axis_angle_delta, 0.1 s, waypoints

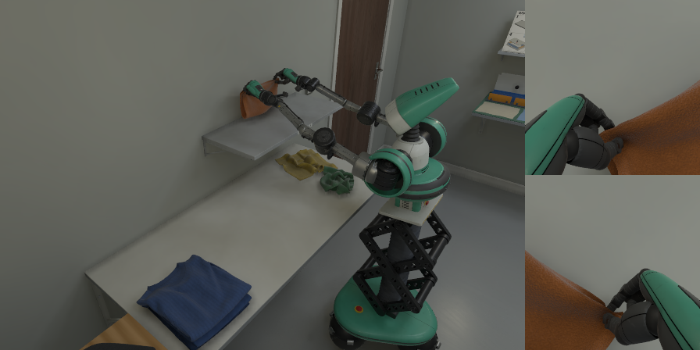R 860 -125 516, 85 8 -52, 51 5 86, 0, tips 16 43 122, 15 60 126, 7 45 62, -10 43 56, -22 42 51. L 859 120 521, 86 -9 -50, -50 6 -86, 0, tips 18 -43 122, 17 -61 126, 7 -45 63, -10 -43 56, -22 -42 51. Base. Camera -398 1482 1170, 55 -65 -53, -77 -64 -2

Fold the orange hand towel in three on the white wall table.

right position: 0.0 -0.1 -0.4; rotation: -0.18 -0.98 0.00 0.7; thumb: 0.2 2.0 -1.0; index: 0.6 -2.9 -1.3; middle: 0.0 0.0 0.1; ring: -0.1 0.0 0.0; little: 0.1 -0.1 0.1
left position: 0.0 -0.1 -0.5; rotation: 0.20 0.70 -0.69 0.5; thumb: 0.0 -2.1 -1.0; index: 0.4 2.9 -1.3; middle: 0.0 0.0 0.1; ring: 0.0 0.1 0.1; little: 0.1 0.0 0.0
base: 0.0 0.0 0.0
